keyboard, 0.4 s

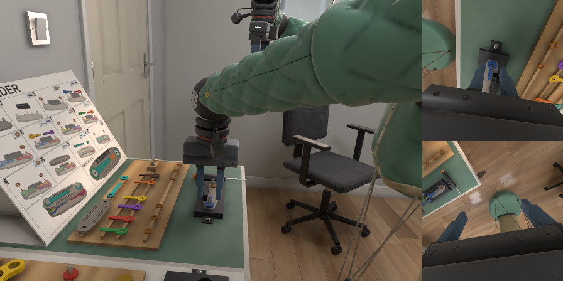R 143 76 916, 0 100 0, 34 0 94, 110. L 10 322 594, 0 100 0, -100 0 10, 29. Base. Camera 1190, 1 32 95, 100 -4 0

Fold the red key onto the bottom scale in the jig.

L> a43 r13 s18 e25
